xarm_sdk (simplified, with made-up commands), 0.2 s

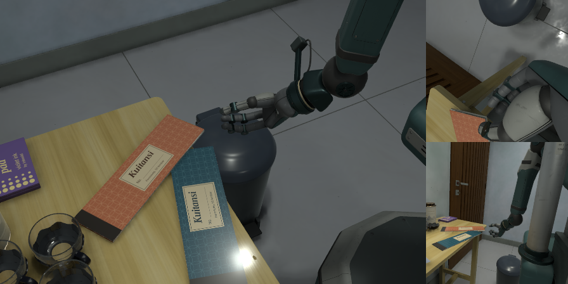R 350 417 34, 37 92 -11, 22 -20 -96, 23, tips 15 27 124, 21 65 125, 4 66 125. Camera -255 751 719, 60 -30 -74, -45 -89 0
arm.set_servo_cartesian([350.1, 417.4, 33.6, -96.3, -15.8, -20.2])
arm.set_gripper_position(207)
arm.move_thumb(15.0, 27.4, 124.2)
arm.move_index(21.1, 65.5, 125.4)
arm.move_middle(4.2, 66.1, 125.5)

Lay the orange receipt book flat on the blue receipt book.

arm.set_servo_cartesian([348.7, 422.8, 22.9, -94.3, -8.4, -26.1])
arm.set_gripper_position(209)
arm.move_thumb(15.1, 27.5, 124.3)
arm.move_index(21.1, 64.9, 125.8)
arm.move_middle(4.2, 66.0, 125.5)
